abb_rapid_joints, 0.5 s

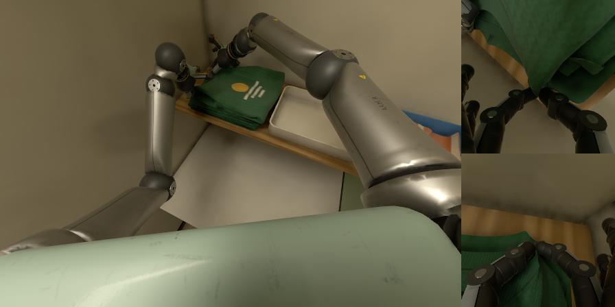R joints 87 9 -87 36 -42 12 139, 859 -7 1223, 52 54 -66, 85 -42 32, 0, tips 0 -13 145, 23 77 145, 0 4 146, -23 78 145. L joints 37 -7 -9 96 -22 -99 23, 707 86 1227, 58 -7 -81, -80 14 -58, 0, tips 0 10 145, 23 -77 145, 0 -7 148, -23 -78 145. Torso joints 942. Base. Head -6 59. Camera 125 -9 1653, 51 -6 -86, -11 -99 0
T_ROB_R: MoveAbsJ [87.1,9.2,-87.4,36.2,-42.2,12.1,138.8], vmax, fine, tool0;
T_ROB_R: g_MoveTo 0.0;
T_ROB_R: Set_thumb [0.0,-12.5,145.1];
T_ROB_R: Set_index [23.0,77.3,145.4];
T_ROB_R: Set_middle [0.0,4.2,146.3];
T_ROB_R: Set_ring [-23.0,78.0,145.2];
T_ROB_L: MoveAbsJ [36.6,-7.2,-9.3,96.3,-21.9,-98.5,23.4], vmax, fine, tool0;
T_ROB_L: g_MoveTo 0.0;
T_ROB_L: Set_thumb [0.0,9.7,145.3];
T_ROB_L: Set_index [23.0,-77.2,145.0];
T_ROB_L: Set_middle [0.0,-6.6,148.1];
T_ROB_L: Set_ring [-23.0,-77.6,144.9];
Set_torso [941.7];
Set_base [0.0,0.0,0.0];
Set_head [-6.3,58.8];

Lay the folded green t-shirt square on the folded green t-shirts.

T_ROB_R: MoveAbsJ [86.7,5.0,-88.2,31.0,-39.7,10.6,138.9], vmax, fine, tool0;
T_ROB_R: Set_thumb [0.0,20.8,123.5];
T_ROB_R: Set_index [23.0,77.6,144.9];
T_ROB_R: Set_middle [0.0,-40.3,108.1];
T_ROB_R: Set_ring [-23.0,78.1,145.0];
T_ROB_L: MoveAbsJ [34.4,-5.9,-7.3,98.5,-22.9,-95.1,21.5], vmax, fine, tool0;
T_ROB_L: Set_thumb [0.0,-23.7,122.7];
T_ROB_L: Set_index [23.0,-77.7,145.0];
T_ROB_L: Set_middle [0.0,42.7,105.7];
T_ROB_L: Set_ring [-23.0,-78.1,144.7];
Set_base [0.1,0.0,0.0];
